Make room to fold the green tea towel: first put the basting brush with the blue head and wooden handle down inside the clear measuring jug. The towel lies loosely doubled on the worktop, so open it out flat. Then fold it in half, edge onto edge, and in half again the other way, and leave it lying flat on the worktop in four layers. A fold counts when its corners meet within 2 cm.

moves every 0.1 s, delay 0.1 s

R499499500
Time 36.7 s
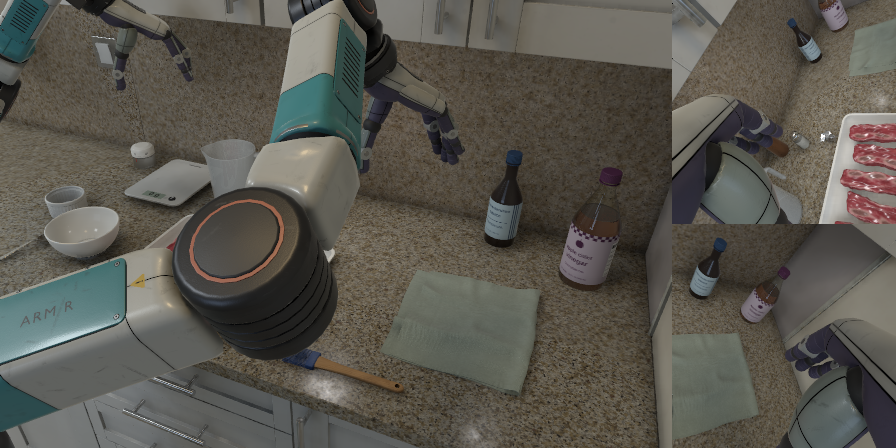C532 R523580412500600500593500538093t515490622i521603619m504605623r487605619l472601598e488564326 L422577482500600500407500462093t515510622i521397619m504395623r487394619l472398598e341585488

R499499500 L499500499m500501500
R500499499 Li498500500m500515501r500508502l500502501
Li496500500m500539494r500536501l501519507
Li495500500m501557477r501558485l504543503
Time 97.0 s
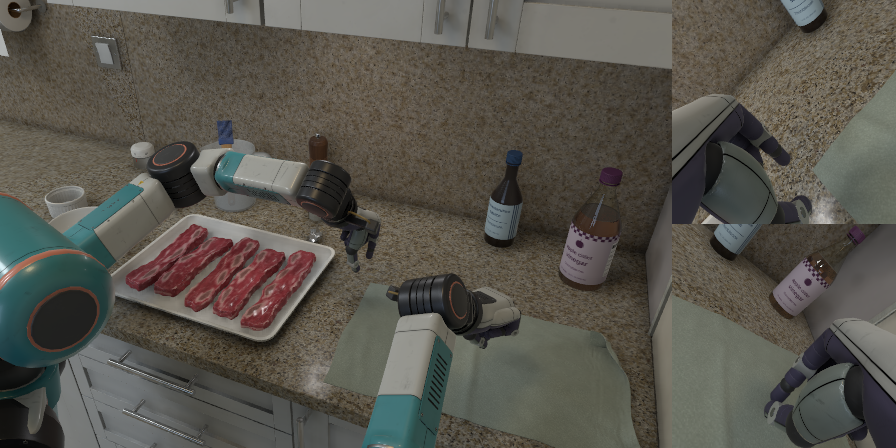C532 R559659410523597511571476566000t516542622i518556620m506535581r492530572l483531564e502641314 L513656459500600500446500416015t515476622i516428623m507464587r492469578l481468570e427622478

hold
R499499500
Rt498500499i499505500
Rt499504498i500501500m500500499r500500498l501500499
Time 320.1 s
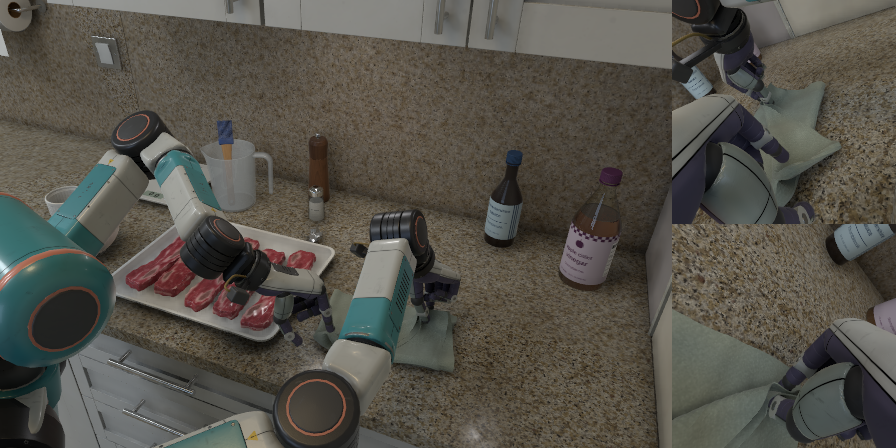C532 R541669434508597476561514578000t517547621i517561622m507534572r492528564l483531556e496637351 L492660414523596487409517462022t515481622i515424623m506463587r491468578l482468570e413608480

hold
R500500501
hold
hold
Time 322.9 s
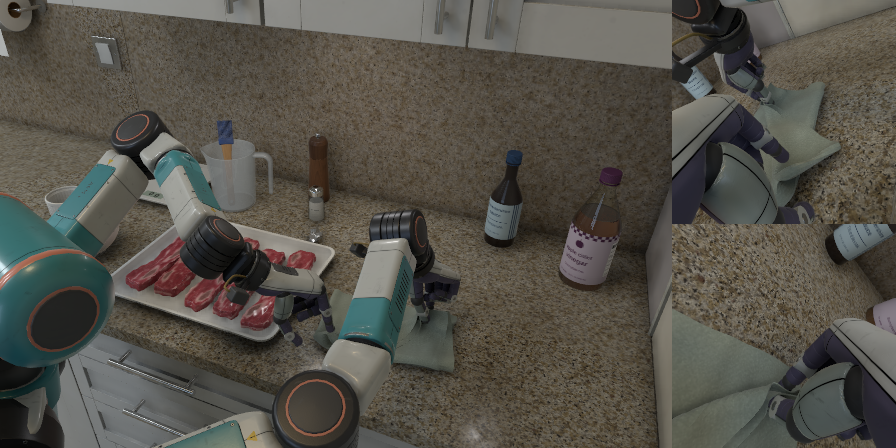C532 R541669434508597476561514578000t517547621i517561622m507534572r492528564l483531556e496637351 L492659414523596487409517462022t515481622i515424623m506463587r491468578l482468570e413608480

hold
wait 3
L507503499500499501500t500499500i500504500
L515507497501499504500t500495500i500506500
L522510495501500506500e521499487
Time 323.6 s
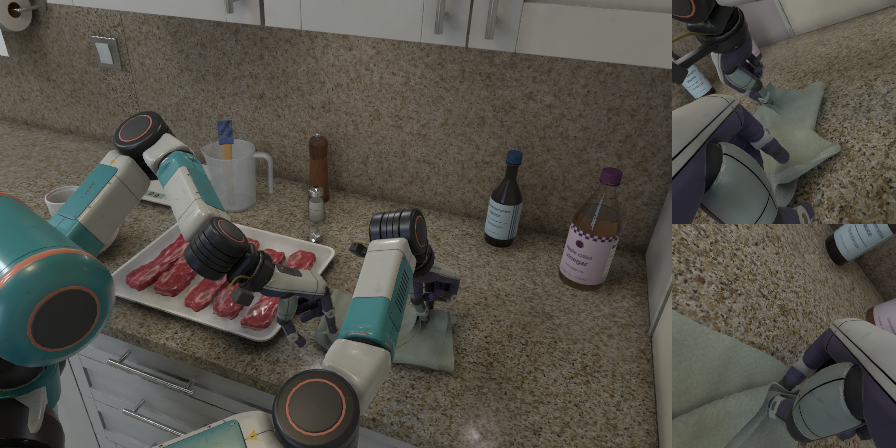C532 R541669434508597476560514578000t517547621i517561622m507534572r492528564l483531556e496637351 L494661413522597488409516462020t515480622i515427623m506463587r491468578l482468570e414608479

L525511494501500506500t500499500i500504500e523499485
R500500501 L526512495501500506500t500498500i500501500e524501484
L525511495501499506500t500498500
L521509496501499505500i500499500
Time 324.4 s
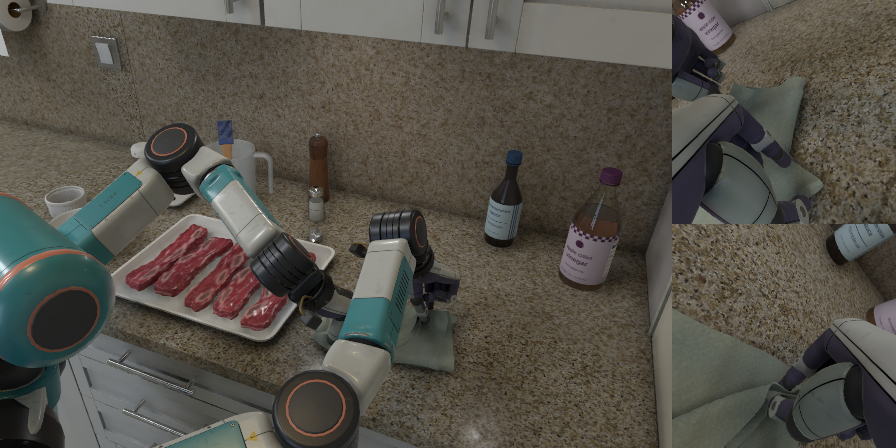C532 R541669434508597476560514578000t517547621i517561622m507534572r492528564l483531556e496637351 L510669410507599490408502461013t515475622i515430623m506464587r491468578l482468570e431609469

R500499499
hold
L499503500500500498500
R499499500 L498507500500500496500
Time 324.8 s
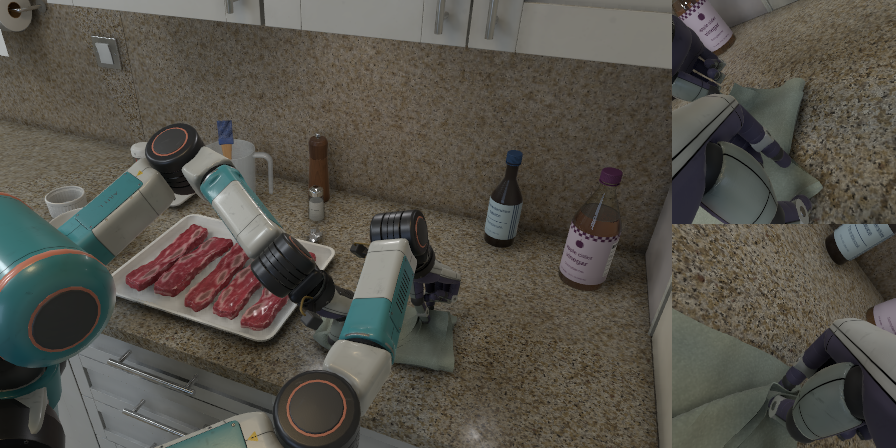C532 R541669434508597476560514578000t517547621i517561622m507534572r492528564l483531556e496637351 L511669410507599490408503461013t515475622i515430623m506464587r491468578l482468570e431609469

L498508499
R500500500 L500507499
R500500499 L500507499
L499506499
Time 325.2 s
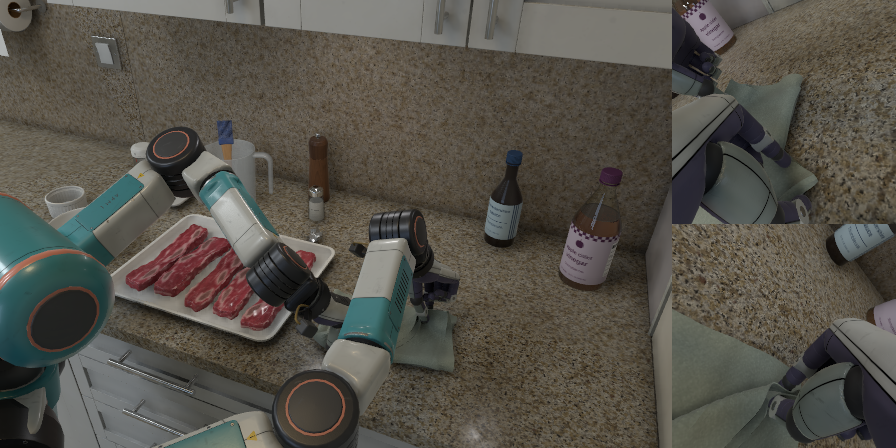C532 R541669434508597476560514578000t517547621i517561622m507534572r492528564l483531556e496637351 L510672410510599490408506462013t515475622i515430623m506464587r491468578l482468570e431611470

R500499499
L500501500
hold
hold
R499499501 L500500501t500498500i500504500
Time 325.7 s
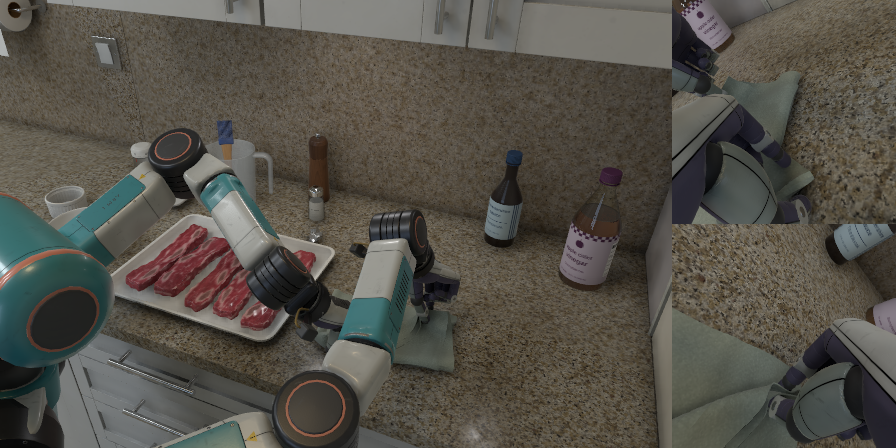C532 R541669434508597476560514578000t517547621i517561622m507534572r492528564l483531556e496637351 L510673410510599490408506462013t515475622i515430623m506464587r491468578l482468570e432612470

Lt500495500i500507499
hold
L500499500500500501500t500495500
L500499500t500496500
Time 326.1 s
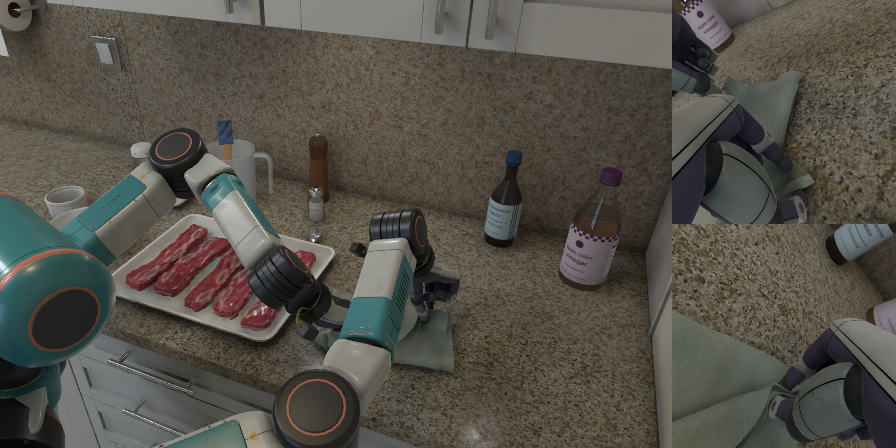C532 R541669434508597476560514578000t517547621i517561622m507534572r492528564l483531556e496637351 L510673410510599490408505462007t515472622i516437622m506464587r491468578l482468570e432612470

Lt500496500i500499500
R500500500 L500500500t500495500
R500500501 L500500501500500501500t500495500
L500499501t500496500i500499500
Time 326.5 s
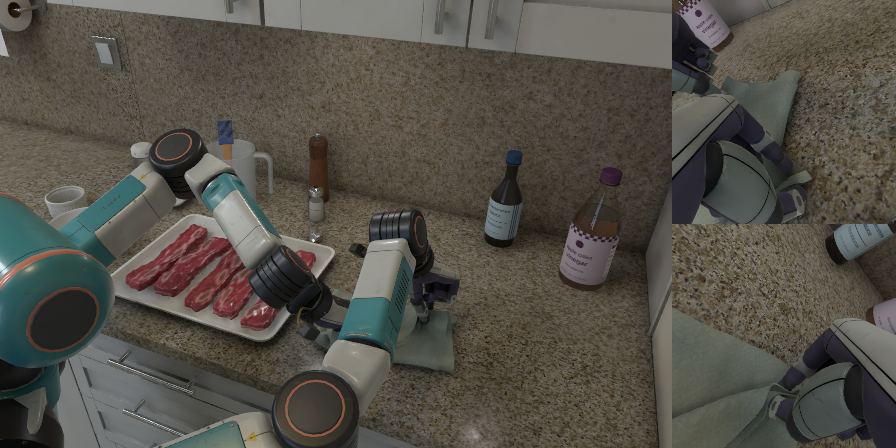C532 R541669434508597476560514578000t517547621i517561622m507534572r492528564l483531556e496637351 L510673410509599490408505462001t515466622i516436622m506464587r491468578l482468570e432612469

Lt500496500i500494501
Lt500496500
Lt500496500
L500499499t500496500
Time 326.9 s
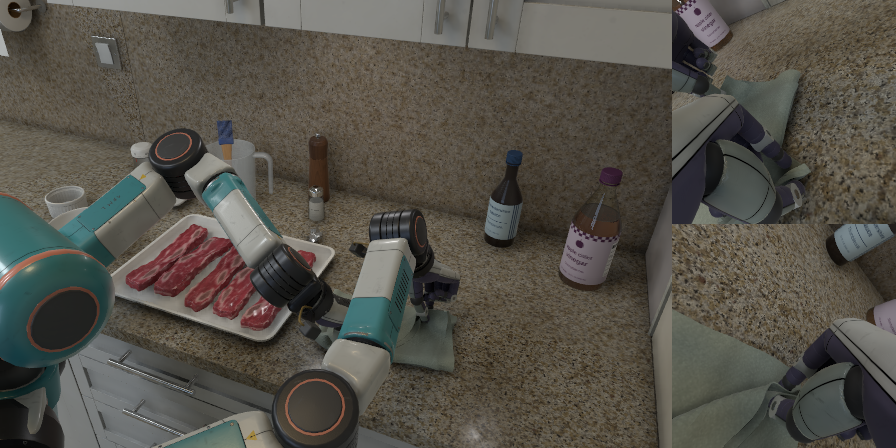C532 R541669434508597476560514579000t517547621i517561622m507534572r492528564l483531556e496637351 L511673410508599490408504462000t515461622i516431623m506463587r491468578l482468570e432612469

Lt500496500
Lt499495500
Lt499495499i499500500
Lt499494499
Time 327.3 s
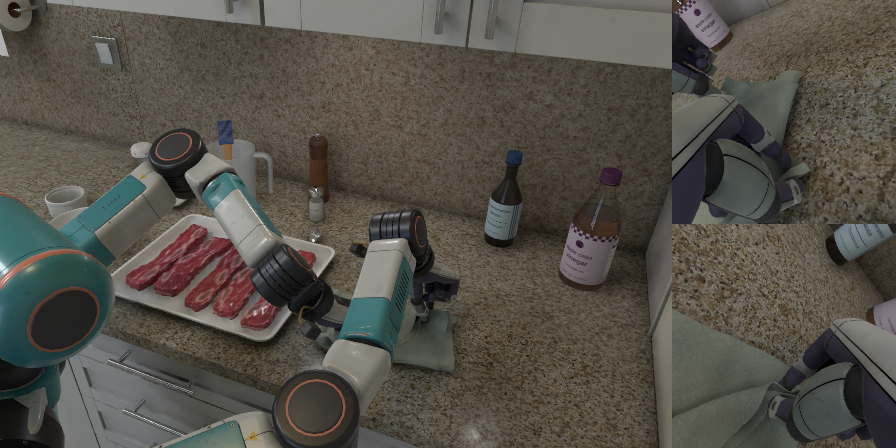C532 R541669434508597476560514578000t517547621i517561622m507534572r492528564l483531556e496637351 L511673410508599490408504462000t516460623i516430623m506463587r491468578l482468570e432612469

Lt500494499
hold
Lt499493499
L499499500t500491496i502511499m500502498l501500500
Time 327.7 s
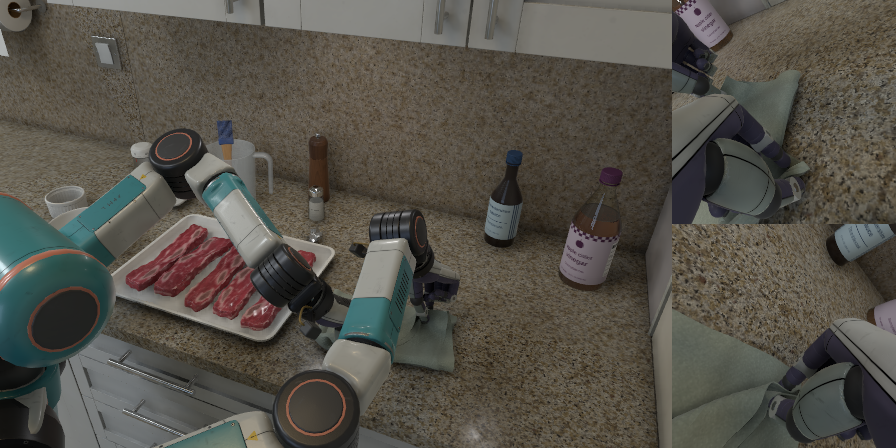C532 R541669434508597476560514579000t517547621i517561622m507534572r492528564l483531556e496637351 L510673410508599490408504462000t516458624i515430623m506462588r491468578l482468570e432612469

R500500500 Lt502478488i504525494m500502496r500501496l501500497
R500499499 L501500499t504467479i506535487l502501496e500498499
R500499499 Lt504467479i506532486m500502496r500501496e501497497
Lm500502496r500501496l502501496
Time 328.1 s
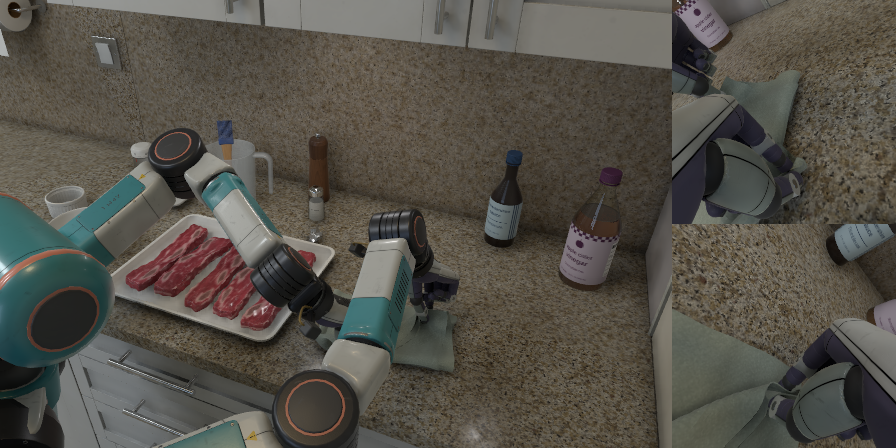C532 R541669434508597476560514578000t517547621i517561622m507534572r492528564l483531556e496637351 L511673410508599490408504462000t517454621i516440622m506462586r492469575l483469567e432612469

Lt503467479m501502496r500501496l501501496
L499499500499500500500m501502496r500501496l501501496
R498499501 L499499500t498494496i503509498r500501497
Lt496500498
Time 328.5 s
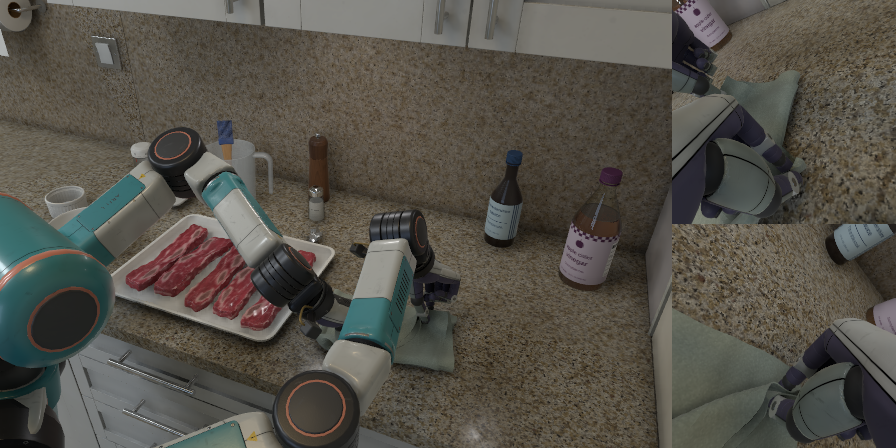C532 R541669434508597476560514578000t517547621i517561622m507534572r492528564l483531556e496637351 L511673410508599489408504462000t517454621i516440622m506463584r492470571l483470562e432611469

Lt496500498i503509498
Li502507498
Li502505499
Li501505498
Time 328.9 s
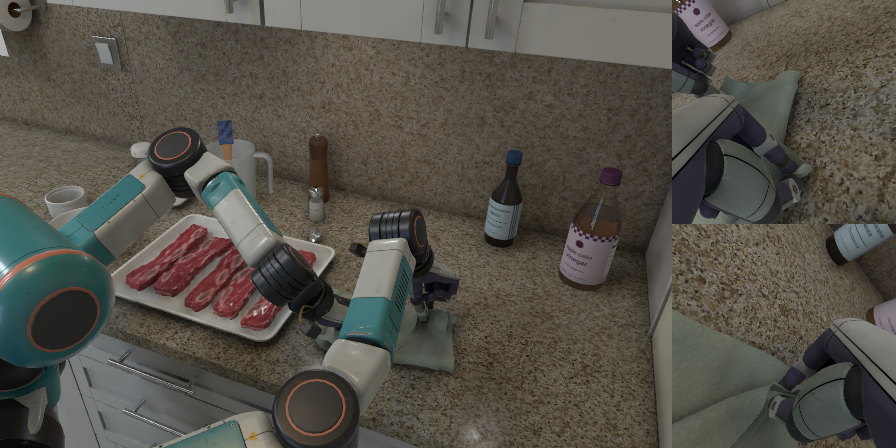C532 R541669434508597476560514578000t517547621i517561622m507534572r492528564l483531556e496637351 L511673410508599489408504462000t515458621i520443621m506464582r492471570l483470562e432611469

Li501506498
R499499499 Lt499496498
hold
hold
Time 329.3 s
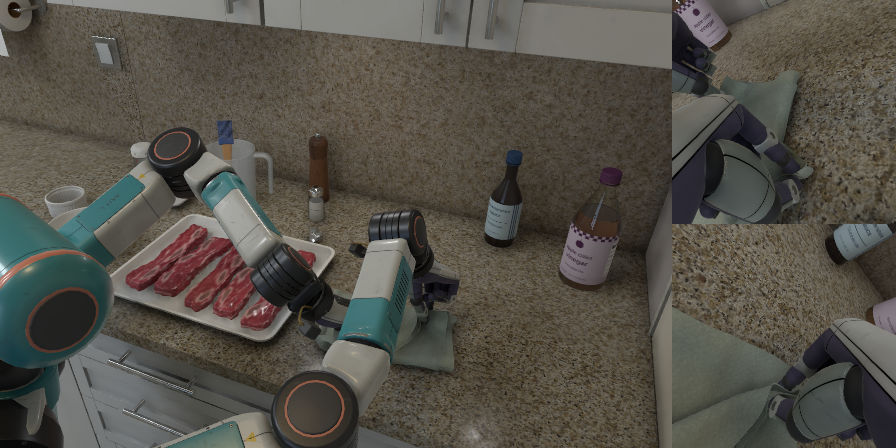C532 R541669434508597476561514578000t517547621i517561622m507534572r492528564l483531556e496637351 L511673410508599489408504462000t515458621i521445621m506464582r492471570l483470562e432611469

Lm500500499
hold
hold
L498493503499500498500
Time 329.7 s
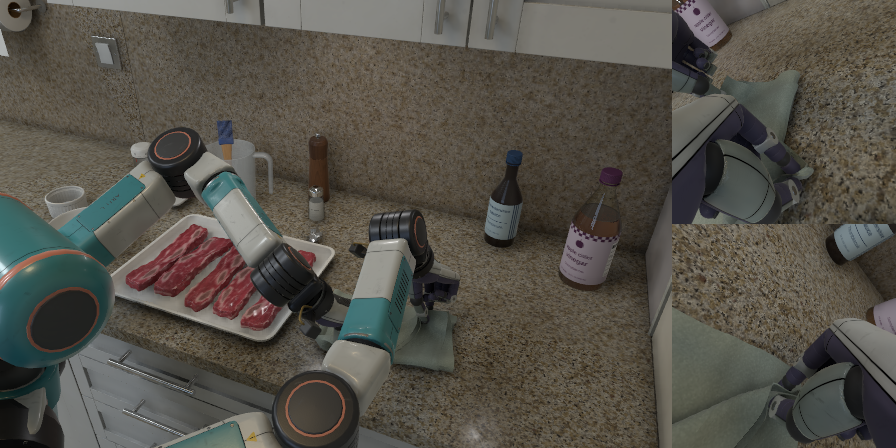C532 R541669434508597476560514578000t517547621i517561622m507534572r492528564l483531556e496637351 L511673410508599489408504462000t515458621i521445621m506464581r492471570l483470562e432612469

L496486506498500496500
L495483507498500495500
L496486505498500496500
L498492503
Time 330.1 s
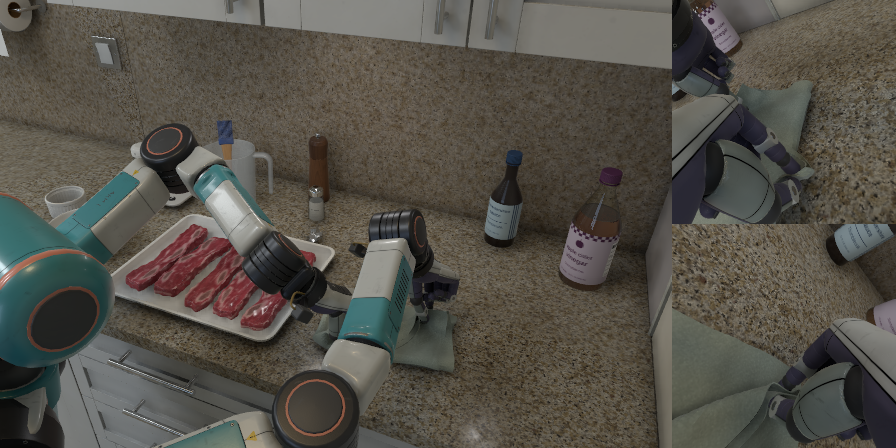C532 R541669434508597476560514578000t517547621i517561622m507534572r492528564l483531556e496637351 L509668413514598487408508462000t514458621i521445621m506464581r492471570l483470562e428611472

L499497501499500499500
hold
R500499500
hold
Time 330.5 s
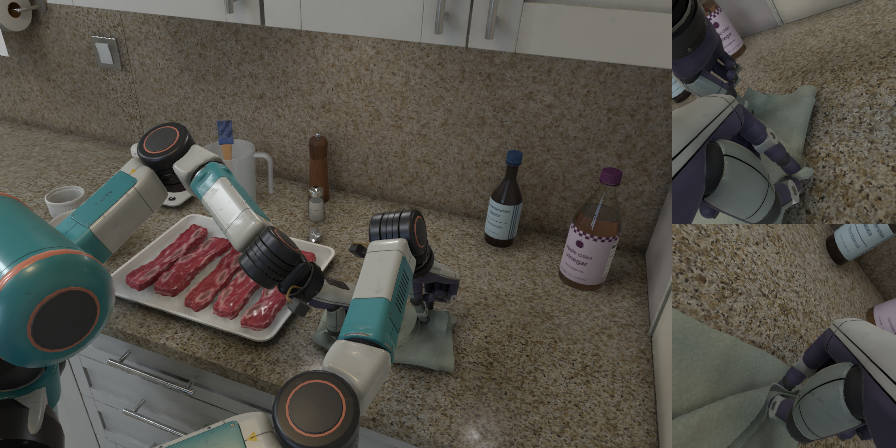C532 R541669434508597476560514578000t517547621i517561622m507534572r492528564l483531556e496637351 L509666413515598486408509462000t514458621i521445621m506464581r492471570l483470562e426611474

hold
L499499500
hold
L500499501
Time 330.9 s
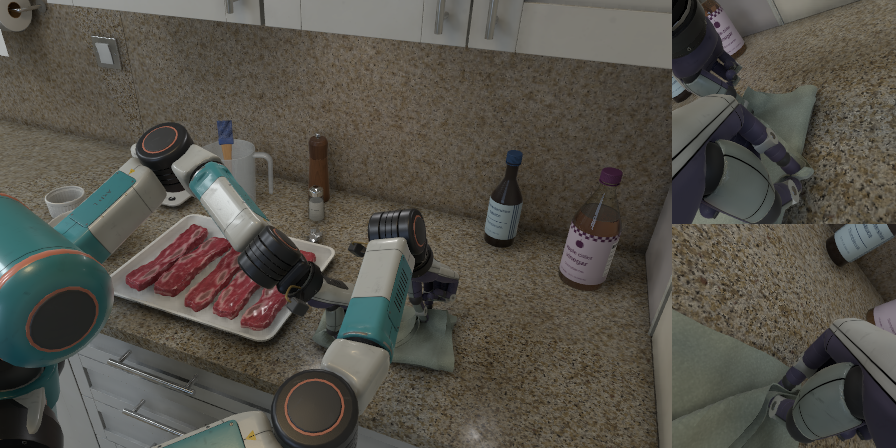C532 R541669434508597476560514579000t517547621i517561622m507534572r492528564l483531556e496637351 L509666413515598486408509461000t514458621i521445621m506464581r492471570l483470562e425611474

L494496508499500497500
L488492516497499494500e477503517
L484490522496499492500e468504522
L483489524495499491500
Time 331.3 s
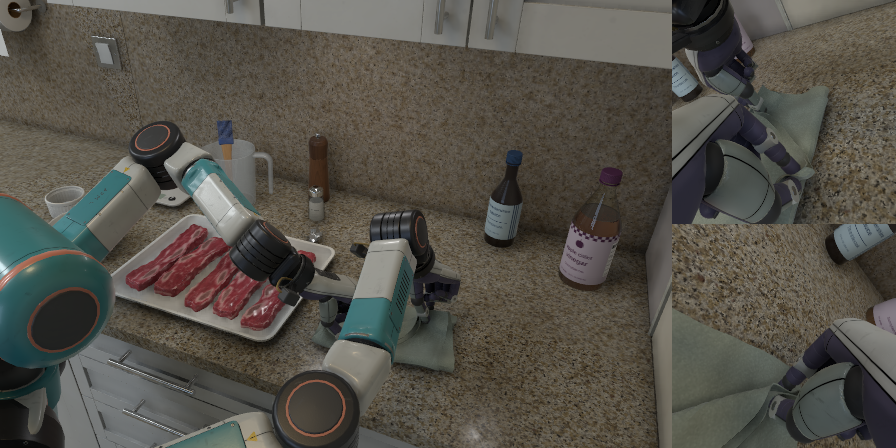C532 R541669434508597476560514578000t517547621i517561622m507534572r492528564l483531556e496637351 L506664418521596483409513460000t514458621i521445621m506464581r492471570l483470562e421612478

L484490525495497492500
R499500501 L485493526495495494500
L490496522495493497500
L494498518496492499500
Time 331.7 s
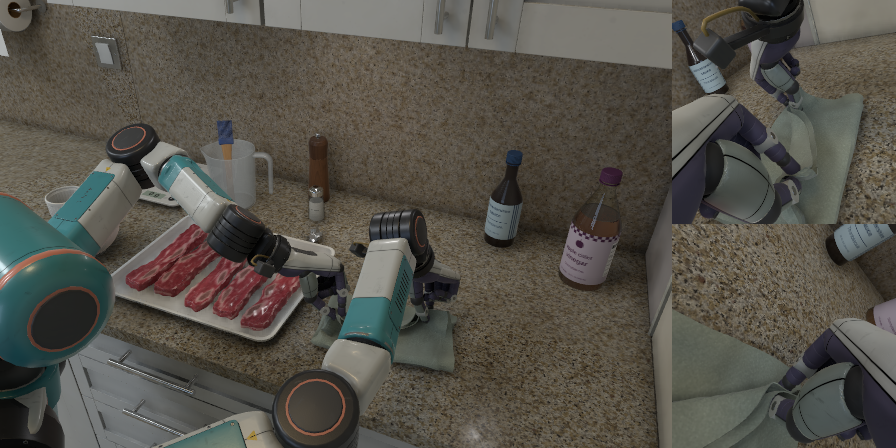C532 R541669434508597476560514578000t517547621i517561622m507534572r492528564l483531556e496637351 L500661429533592477413520454000t514458621i521445621m506464581r492471570l483470562e406617487

L498500515496491501500
L500502513496491502500
L500502512497491503500e500497499
L500501511497491503500e501496498
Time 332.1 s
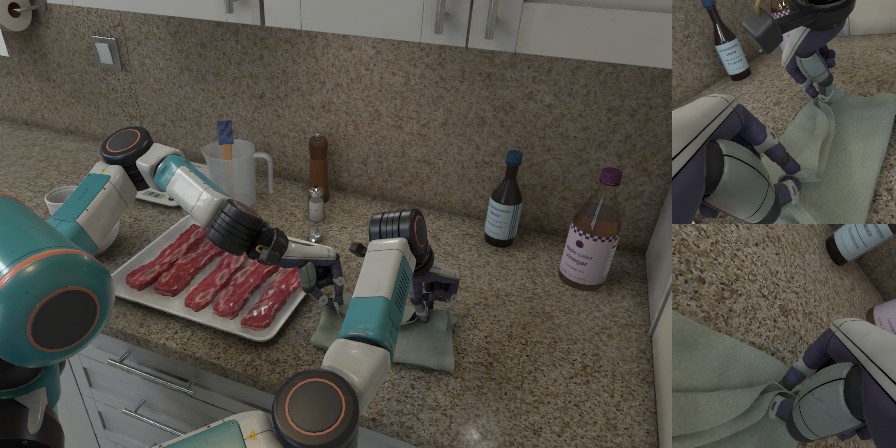C532 R541669434508597476560514578000t517547621i517561622m507534572r492528564l483531556e496637351 L499661435534591476420515442000t514458621i521445621m506464581r492471570l483470562e402619489

L500501511497491502500e501499499
L500502512497491502500
L500501512496491502500
L499501511496491502500
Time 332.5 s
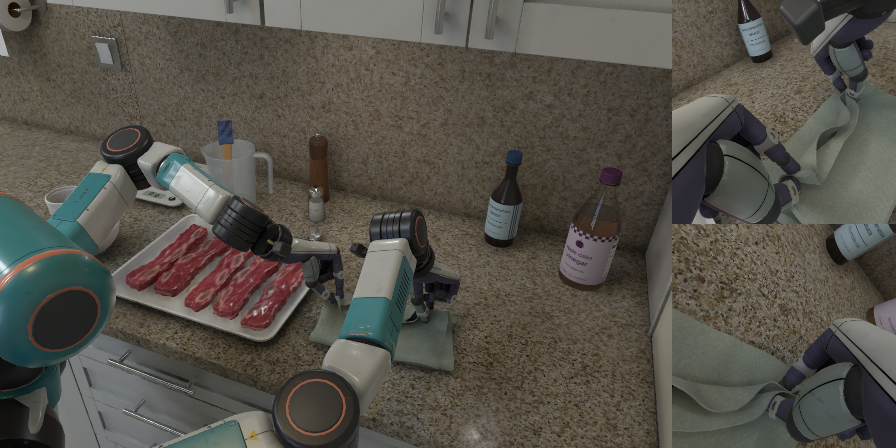C532 R541669434508597476561514578000t517547621i517561622m507534572r492528564l483531556e496637351 L500662440534591476428509431000t514458621i521445621m506464581r492471570l483470562e402618489

R500500499 L500502511497491503500
R500500500 L500502513497491503500
L500500511497492502500
R499499501 L499501509498493502500
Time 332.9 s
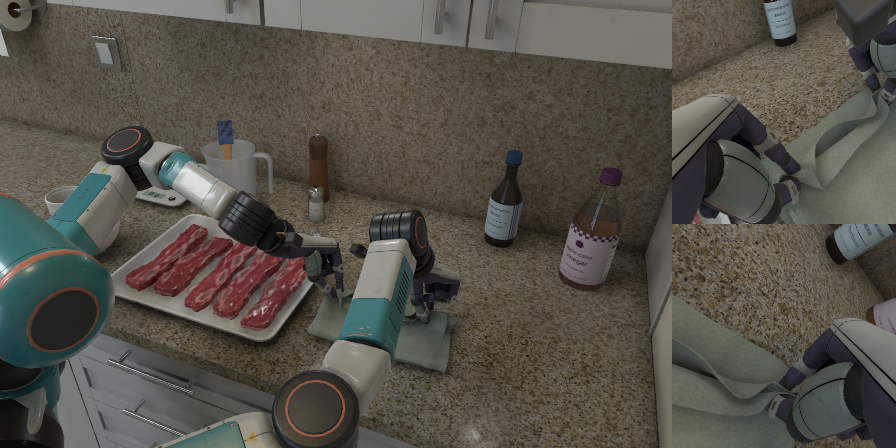C532 R541669434508597476560514578000t517547621i517561622m507534572r492528564l483531556e496637351 L500663446534591476438502421000t514458621i521445621m506464581r492471570l483470562e402619489

L500500505499496501500
L500500501
L500499498
hold
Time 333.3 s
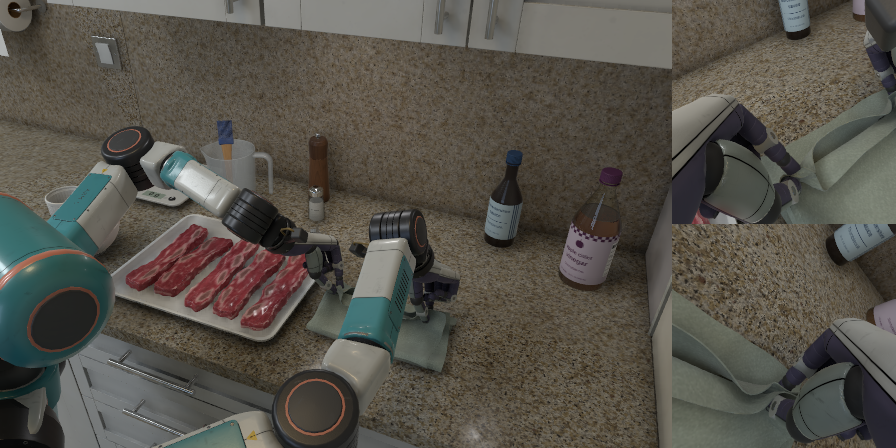C532 R541669434508597476560514578000t517547621i517561622m507534572r492528564l483531556e496637351 L500663448534591476442500418000t514458621i521445621m506464581r492471570l483470562e402619489

hold
L499500500
R499498499 L499499500
R499494497 L498496499498497500500e500495498
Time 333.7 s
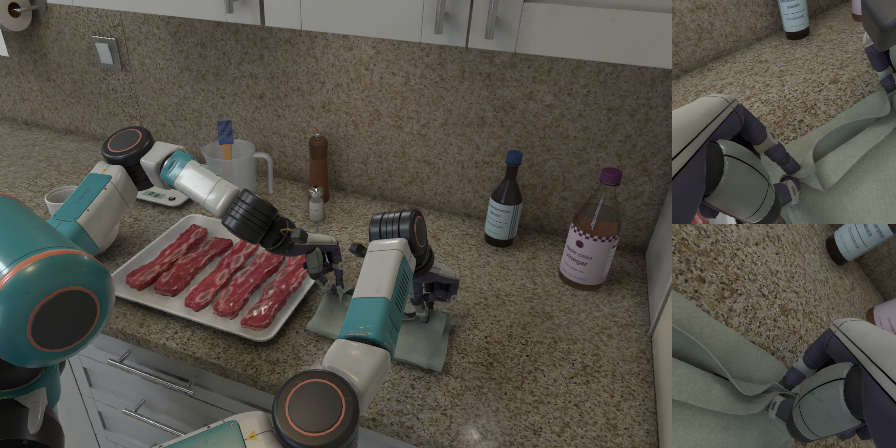C532 R541669434508597476560514578000t517547621i517561622m507534572r492528564l483531556e496637351 L500663447534591476442500418000t514458621i521445621m506464581r492471570l483470562e403619489

R498490495 L497492498497493500500
R498486493501500500500 L497490498497491500500
R498485493 L497490498497491500500
R497485493501500500500 L496490498496491501500
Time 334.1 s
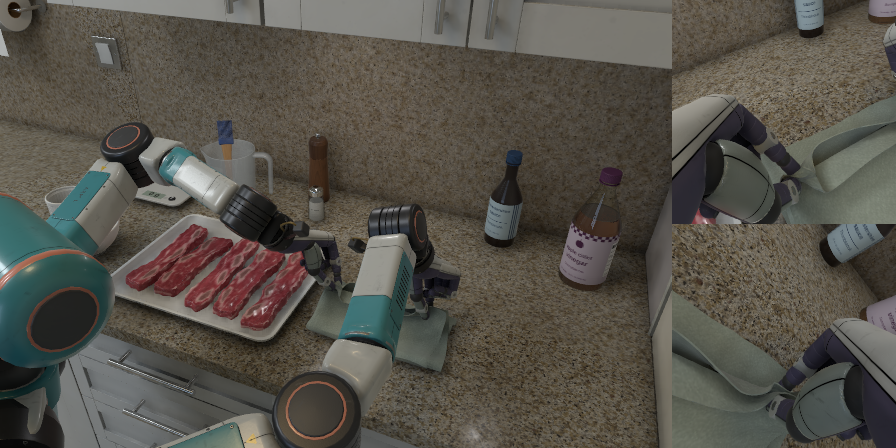C532 R540664432508597477560513578000t517547621i517561622m507534572r492528564l483531556e496635349 L499660447537590476451497413000t514458621i521445621m506464581r492471570l483470562e403617488

R497485493501500500500 L496490497496491501500
R498485492501500500500 L496489497496491501500
R497485492501500500500 L497489497496490500500
R496485492501500500500 L496488497497490500500
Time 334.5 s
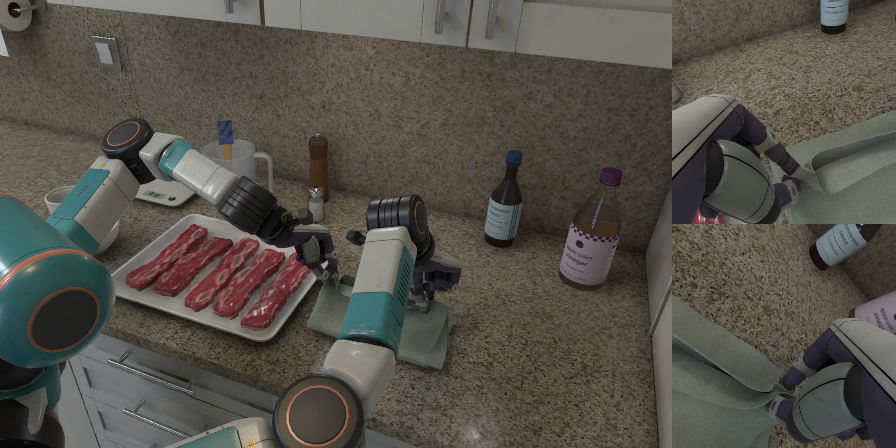C532 R539658429508597479560512579000t517547621i517561622m507534572r492528564l483531556e497632345 L497655446539589476463491407000t514458621i521445621m506464581r492471570l483470562e405614486

R496485492501500500500 L495487496497491501500
R497485491501500500500 L496487496496491501500e503489494
R497486491501500500500 L497489496496491500500
R497485491501501500500 L497488495497491500500
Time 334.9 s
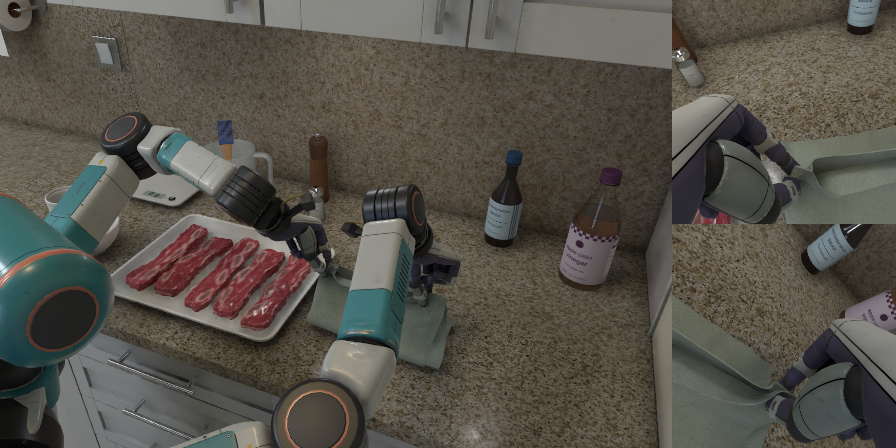C532 R538652426508598480560511579000t517547621i517561622m507534572r492528564l483531556e498630342 L496650445542588477478485404000t514458621i521445621m506464581r492471570l483470562e406610484

R497485491501500500500 L496487495497491501500
R498488492501500500500 L497489496497492501500
R498490494 L497491497497493500500
R497494497 L498495498498496500500
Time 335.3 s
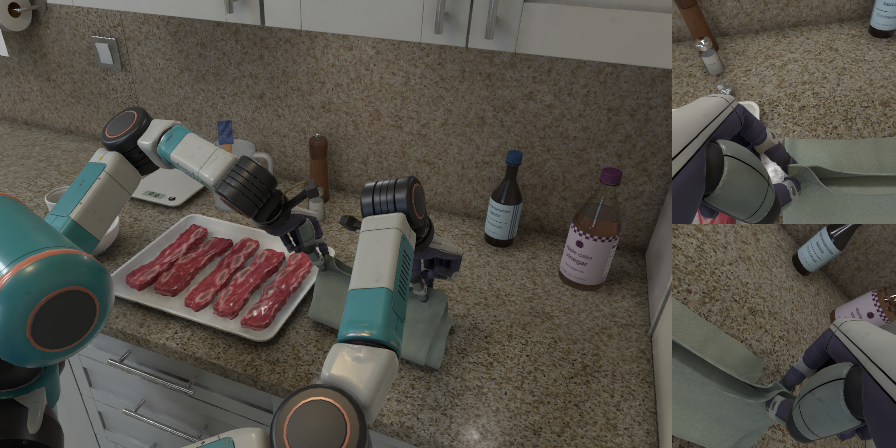C532 R537646422508598482561509579000t517547621i517561622m507534572r492528564l483531556e498627338 L495646442545587478490480402000t513458621i521446621m506464581r492471570l483470562e408607481

R498498500 L498498500
hold
hold
R499499500
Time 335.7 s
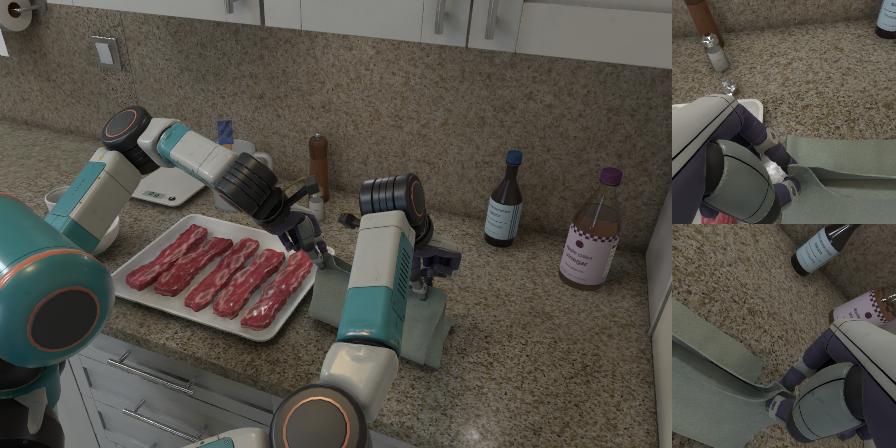C532 R537645422508598482561509579000t517547621i517561622m507534572r492528564l483531556e498627338 L494645442545586478492479402000t513458621i521446621m506464581r492471570l483470562e409606481

hold
hold
R503500507499500500500 L503502508500499500500
R506502514498500500500 L507504515499499500500
R506506518497500500500 L508507520498499500500
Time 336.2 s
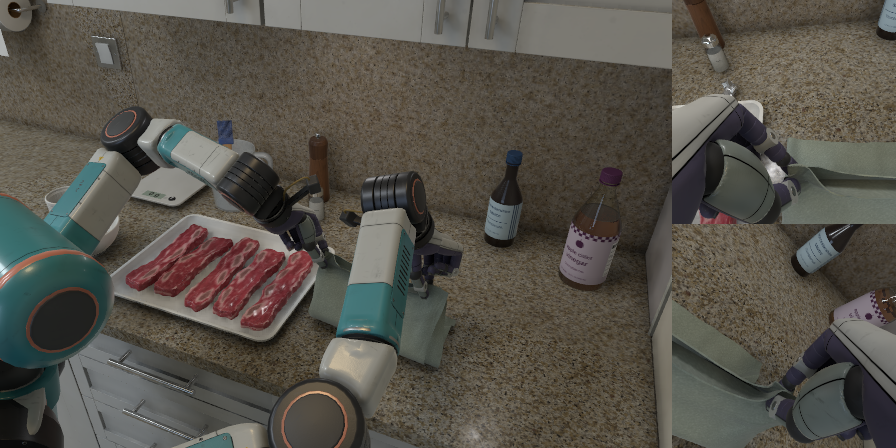C532 R537645424508598481561510579000t517547621i517561622m507534572r492528564l483531556e498626339 L495645444545587478493479402000t513458621i521446621m506464581r492471570l483470562e409606481

R506510517497501500500 L507509519
R506513515498501500500 L507512516499499500500
R506516514498500500500 L506514516499498500500e498507504
R505517512498500500500 L505516514e497506504
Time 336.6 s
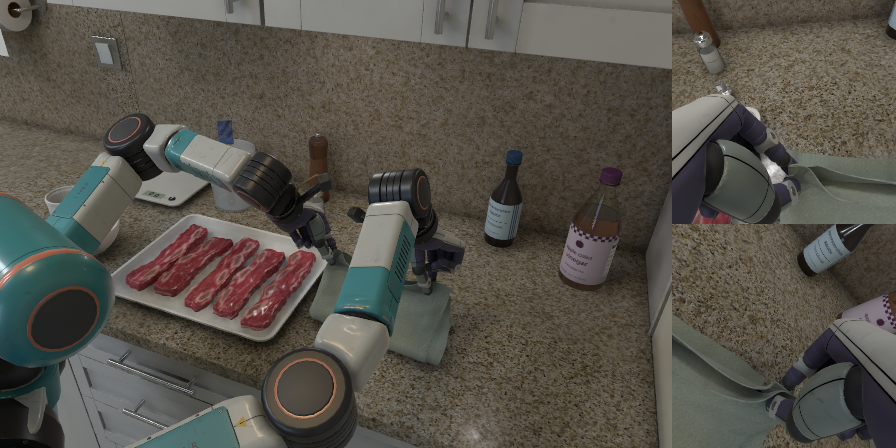C532 R540651431507597477561514578000t517547621i517561622m507534572r492528564l483531556e494626349 L499650453545586477495477403000t513458621i521446621m506464581r492471570l483470562e408611484

R503515510 L504515511
R503515508 L504515510
R503515508499500500500 L503513509499499500500
R502508505 L501507505
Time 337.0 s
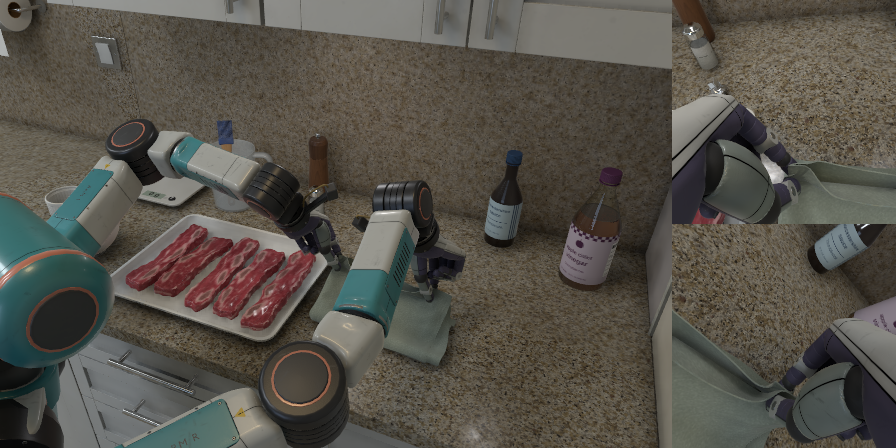C532 R542658435507597475561515578000t517547621i517561622m507534572r492528564l483531556e492629355 L501657457545586477495476403000t513458621i521446621m506464581r492471570l483470562e407614485

hold
L499499499
hold
hold
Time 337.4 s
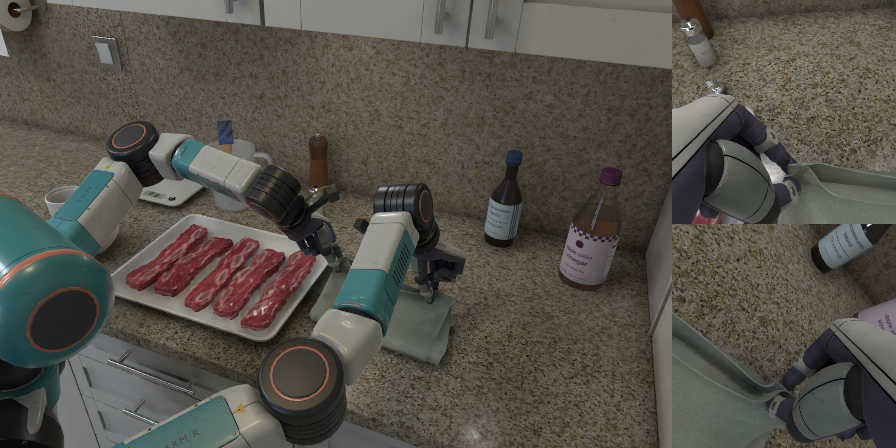C532 R542659436507596475561516577000t517547621i517561622m507534572r492528564l483531556e492630357 L501658458546586477496476403000t513458621i521446621m506464581r492471570l483470562e407615486

hold
hold
R500503500500501500500 L500503501500503501500
R501507502 L501506503499505502500
R502509503500501500500 L502508504499506502500
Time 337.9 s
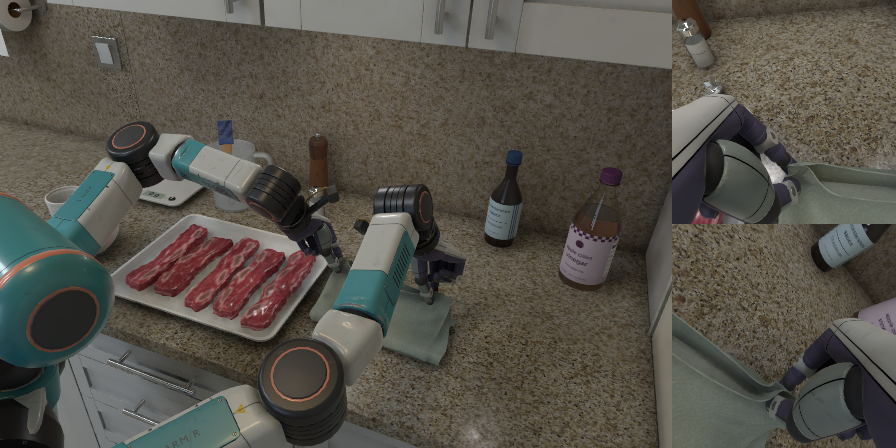C532 R542660436507596475562516577000t517547621i517561622m507534572r492528564l483531556e492630357 L501659459544586475494475403000t513458621i521446621m506464581r492471570l483470562e407616486

R502508503 L502508503499506502500
R501508503500501500500 L501508503498506502500
R501509503 L501508503498506502500
R501509502500501500500 L500508503499505502500
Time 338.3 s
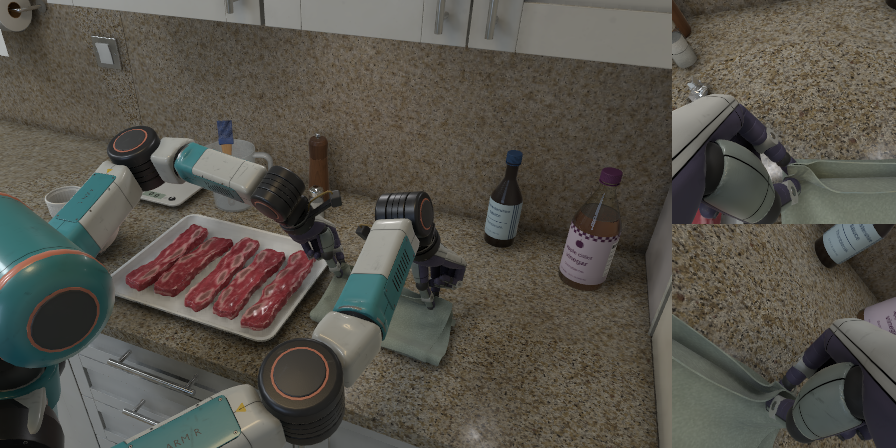C532 R543664438506596474563516576000t517547621i517561622m507534572r492528564l483531556e491632359 L502663460539587469486473405000t513458621i521446621m506464581r492471570l483470562e406618488

R500508501 L500507502499505502500
R500508501 L500507501499504502500
R500508501 L500507501499504502500
R500508501500501500500 L501507500499504501500
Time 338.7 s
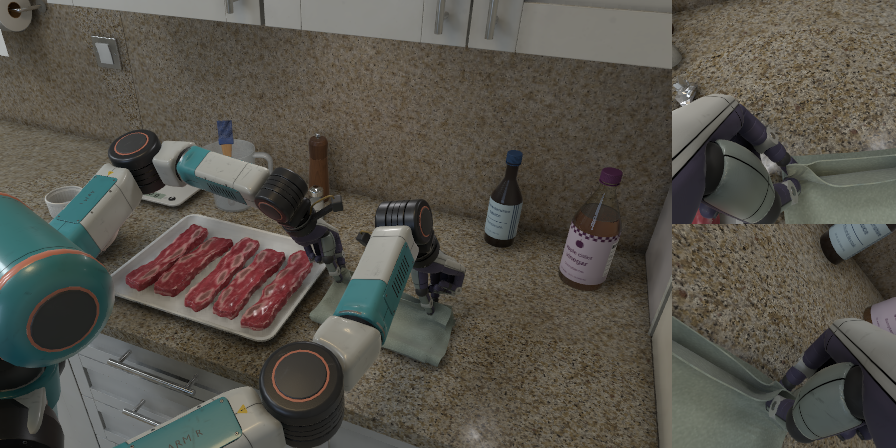C532 R544668438506596474563516576000t517547621i517561622m507534572r492528564l483531556e491634359 L502667461534587465480471407000t513458621i521446621m506464581r492471570l483470562e406620488

R500507500 L500506500499504501500
R500504500 L499504501
hold
hold
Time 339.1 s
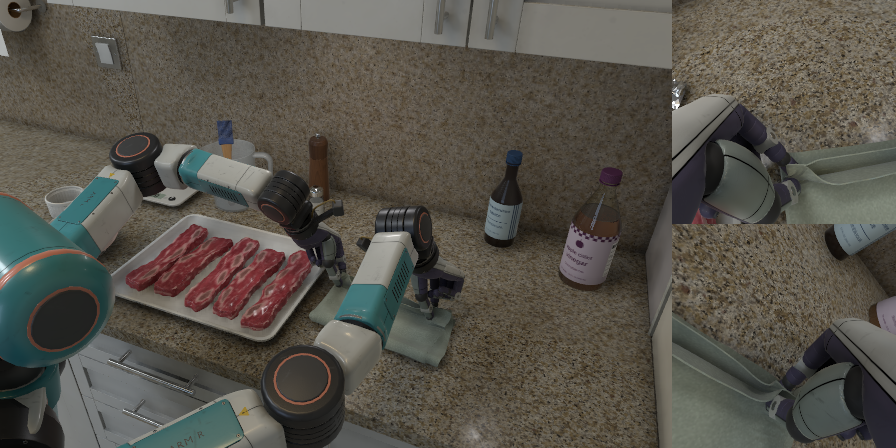C532 R544671439506596474564516575000t517547621i517561622m507534572r492528564l483531556e492635359 L502669461531588463476469408000t513458621i521446621m506464581r492471570l483470562e405622489

L500499499
hold
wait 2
R500499501501500499500t503530481r500501499l500500501 L500499501502500500500t502512501i497495501m500500503r500499504l499498509
R500499501502501498500t501520488i503479493m500500502r500501502l500500502 L500499501504501499500t502517501i493484502
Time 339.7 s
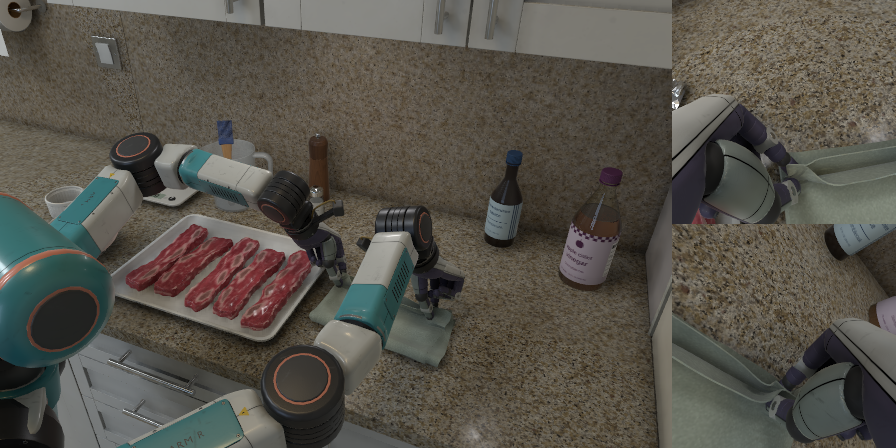C532 R544671439506597475564516575000t517547621i517561622m507534572r492528564l483531556e492635359 L502669461531588463476469408000t513459621i521446621m506464581r492471571l483470562e406622489

R500500501503501498500t499499497i500494498m500500505r500501506l500501508 L500499501505501499500t502517501i492483502m500500505l499498506e501495498
R500500502503500498500t498483501i499505501m500502512r499502512l499501510 L500499501504501499500t500506500i496492501m500500504r499499503l500498503
R500499501503500498500t497481501i498508501m500501508l499502511 L500498501504501499500i499500500m500500502r499499503
R500499502503500497500t498483502r500502506 L500499502505501499500t499497500i500503500m500500501
